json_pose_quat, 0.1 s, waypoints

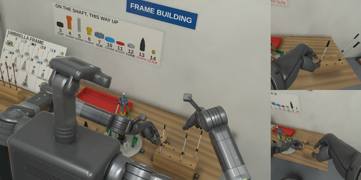R 408 -252 380, 4 50 -87, 100 -9 0, 5, tips 15 33 124, 15 61 126, 6 43 74, -10 40 66, -22 39 60. L 502 -117 155, 8 -68 -72, -99 -14 2, 6, tips 16 -32 125, 16 -62 126, 6 -44 74, -10 -40 66, -22 -39 60. Base. Camera -572 -457 1247, 74 32 -59, 44 -90 6
{"right": {"position": [0.408, -0.252, 0.380], "rotation": [0.175, -0.713, -0.652, -0.190], "gripper": 0.005, "thumb": [0.015, 0.033, 0.124], "index": [0.015, 0.061, 0.126], "middle": [0.006, 0.043, 0.074], "ring": [-0.010, 0.040, 0.066], "little": [-0.022, 0.039, 0.060]}, "left": {"position": [0.502, -0.117, 0.155], "rotation": [0.249, 0.703, -0.607, 0.275], "gripper": 0.006, "thumb": [0.016, -0.032, 0.125], "index": [0.016, -0.062, 0.126], "middle": [0.006, -0.044, 0.074], "ring": [-0.010, -0.040, 0.066], "little": [-0.022, -0.039, 0.060]}, "base": [0.000, 0.000, 0.000]}

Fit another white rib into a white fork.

{"right": {"position": [0.408, -0.251, 0.381], "rotation": [0.173, -0.711, -0.654, -0.190], "ring": [-0.010, 0.039, 0.065], "little": [-0.021, 0.039, 0.059]}, "left": {"position": [0.503, -0.119, 0.154], "rotation": [0.250, 0.703, -0.605, 0.277], "thumb": [0.015, -0.031, 0.125], "middle": [0.006, -0.044, 0.073], "little": [-0.021, -0.039, 0.059]}, "base": [0.000, 0.000, 0.001]}
